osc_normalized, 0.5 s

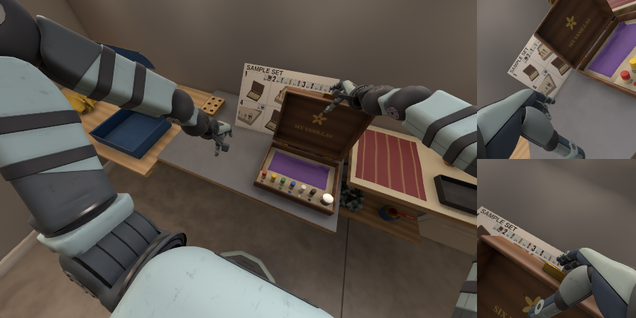R 724 -57 281, 30 42 -86, 95 -1 33, 81, tips 12 -10 103, 17 89 104, 4 90 105, -11 90 102. L 454 235 189, -1 0 -100, -100 7 1, 61, tips 12 11 103, 13 -89 104, 5 -36 62, -8 -34 55. Base. Head 24 55. Camera 122 31 650, 52 23 -82, 41 -91 0

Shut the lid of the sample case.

[-0.234, 0.004, -0.098, 0.002, 0.061, 0.029, -0.78, 0.000, 0.056, 0.007, 0.001, -0.043, 0.009, 0.001, -0.028, 0.002, 0.001, -0.022, 0.000, -0.003, 0.000, 0.001, 0.000, 0.000, 0.000, -0.50, 0.000, 0.000, 0.000, 0.000, 0.000, 0.000, 0.000, 0.000, 0.000, 0.000, 0.000, 0.000, 0.000, 0.000, 0.000, 0.000, 0.000]
